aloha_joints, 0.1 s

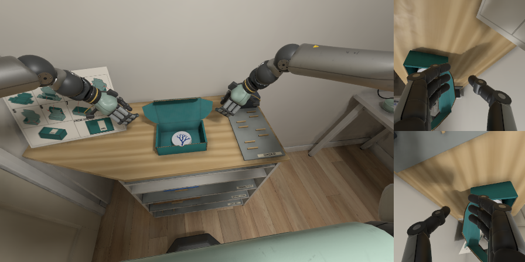R joints 107 51 -116 95 -42 17 -24, 645 -201 141, 29 48 -83, -94 31 -15, 35, tips 0 -27 145, 23 25 147, 0 25 147, -23 25 146. L joints 111 48 -121 92 -40 21 -24, 651 201 148, 27 -48 -83, 95 28 14, 34, tips 0 27 145, 23 -25 147, 0 -25 147, -23 -26 146. Torso joints 727. Base. Head -8 50. Camera 132 -11 609, 63 -9 -77, -14 -99 0
[1.934, 0.845, -2.119, 1.614, -0.693, 0.368, -0.412, 0.27, 0.000, 0.027, 0.145, 0.023, -0.025, 0.147, 0.000, -0.025, 0.147, -0.023, -0.026, 0.146, 1.861, 0.892, -2.017, 1.653, -0.742, 0.293, -0.416, 0.28, 0.000, -0.027, 0.145, 0.023, 0.025, 0.147, 0.000, 0.025, 0.147, -0.023, 0.025, 0.146, 0.727, 0.000, 0.000, 0.000, -0.141, 0.871]

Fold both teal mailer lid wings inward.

[1.931, 0.838, -2.114, 1.620, -0.693, 0.359, -0.402, 0.28, 0.000, 0.027, 0.144, 0.023, -0.026, 0.147, 0.000, -0.026, 0.147, -0.023, -0.026, 0.146, 1.858, 0.880, -2.010, 1.657, -0.743, 0.285, -0.402, 0.28, 0.000, -0.027, 0.145, 0.023, 0.025, 0.147, 0.000, 0.025, 0.147, -0.023, 0.025, 0.147, 0.727, 0.000, 0.000, 0.000, -0.140, 0.871]
